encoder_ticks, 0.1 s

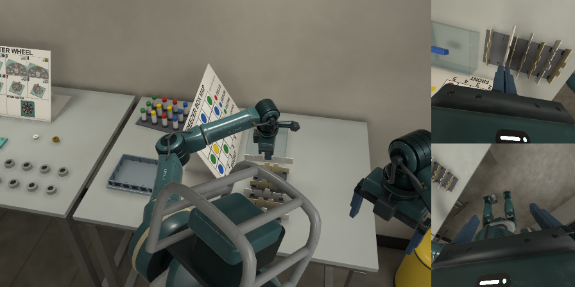R joints 135 33 -83 94 -46 115 -106, 328 -128 447, 0 0 -100, 0 -100 0, 110. L joints 84 50 -73 78 -101 94 -30, 566 345 154, 15 2 -99, -82 -56 -13, 1. Torso joints 408. Base. Camera -228 -261 1122, 50 54 -68, 72 -69 -2
3580,2421,1106,3120,1519,3356,842,110,2999,2621,1217,2937,895,3113,1710,1,408,0,0,2048

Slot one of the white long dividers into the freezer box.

3581,2421,1106,3120,1519,3356,842,110,3032,2690,1250,3078,894,3129,1781,0,408,0,0,2048
